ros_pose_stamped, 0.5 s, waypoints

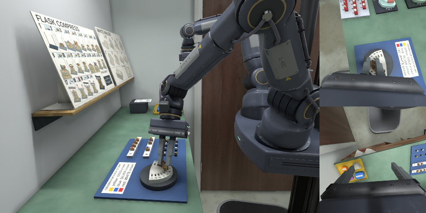R 411 -204 258, 0 0 -100, 0 100 0, 110. L 433 351 72, 7 50 -86, 99 -14 0, 14. Camera 325 804 368, 24 -93 -27, -97 -23 -5
right_pose: {position: {x: 0.4107, y: -0.2040, z: 0.2583}, orientation: {x: 0.000, y: -1.000, z: 0.000, w: 0.001}}
right_gripper: {position: 0.1100}
left_pose: {position: {x: 0.4331, y: 0.3515, z: 0.0715}, orientation: {x: -0.729, y: -0.633, z: -0.196, w: 0.172}}
left_gripper: {position: 0.0138}

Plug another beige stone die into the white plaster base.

right_pose: {position: {x: 0.4105, y: -0.2042, z: 0.2585}, orientation: {x: -0.001, y: -1.000, z: 0.000, w: 0.001}}
left_pose: {position: {x: 0.4336, y: 0.3495, z: 0.0655}, orientation: {x: -0.729, y: -0.633, z: -0.197, w: 0.172}}
left_gripper: {position: 0.0000}
